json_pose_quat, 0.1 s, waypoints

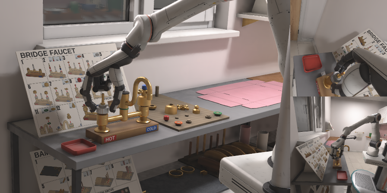R 511 433 113, -2 0 -100, 53 85 -1, 42, tips 21 35 176, 34 98 178, 9 98 178, -14 56 92, -31 57 83. Base. Camera -927 921 559, 88 -39 -26, -39 -92 4
{"arm": {"position": [0.511, 0.433, 0.113], "rotation": [0.010, -0.274, -0.962, 0.003], "gripper": 0.042, "thumb": [0.021, 0.035, 0.176], "index": [0.034, 0.098, 0.178], "middle": [0.009, 0.098, 0.178], "ring": [-0.014, 0.056, 0.092], "little": [-0.031, 0.057, 0.083]}, "base": [0.000, 0.000, 0.000]}

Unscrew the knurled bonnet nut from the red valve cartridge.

{"arm": {"position": [0.511, 0.434, 0.114], "rotation": [0.003, -0.415, -0.910, -0.001], "gripper": 0.041, "thumb": [0.022, 0.035, 0.176], "ring": [-0.014, 0.056, 0.093], "little": [-0.031, 0.056, 0.084]}}
